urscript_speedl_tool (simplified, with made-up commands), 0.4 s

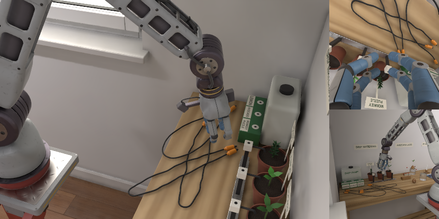R 144 626 667, 21 98 6, -15 -3 99, 18, tips 18 -18 146, 18 16 147, -18 16 147, -18 -16 147. Base. Camera 809, 0 63 77, 100 0 0

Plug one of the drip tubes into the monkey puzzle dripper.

speedl(in_tool([-0.110, 0.157, 0.049, 0.08, -0.23, -0.68]), a=5)
rq_move(217)
set_thumb([0.000, 0.000, 0.000])
set_index([0.000, 0.000, 0.000])
set_middle([0.000, 0.000, 0.000])
set_ring([0.000, 0.000, 0.000])
set_base([0.000, 0.000, 0.000])
